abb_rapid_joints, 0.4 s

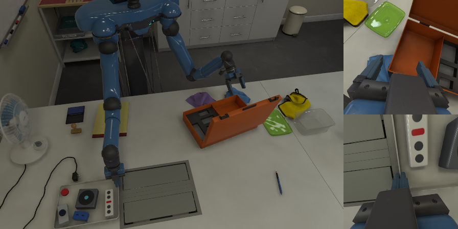R joints 23 54 44 0 -86 -5, 707 -485 19, 19 -8 -98, -31 -95 2, 4. L joints 30 24 119 17 -105 -16, 571 422 152, 64 4 -77, 6 -100 0, 94. Torso joints 497. Base. Camera 1348 -535 1182, -58 34 -74, 51 86 0
T_ROB_R: MoveAbsJ [23.0,54.5,43.6,-0.2,-86.0,-5.2], vmax, fine, tool0;
T_ROB_R: g_MoveTo 3.6;
T_ROB_L: MoveAbsJ [30.0,23.6,118.6,17.4,-104.8,-16.3], vmax, fine, tool0;
T_ROB_L: g_MoveTo 94.0;
Set_torso [496.7];
Set_base [0.0,0.0,0.0];

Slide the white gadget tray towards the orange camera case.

T_ROB_R: MoveAbsJ [22.0,54.4,43.7,1.3,-86.1,-7.1], vmax, fine, tool0;
T_ROB_R: g_MoveTo 1.6;
Set_base [3.2,8.3,-0.2];
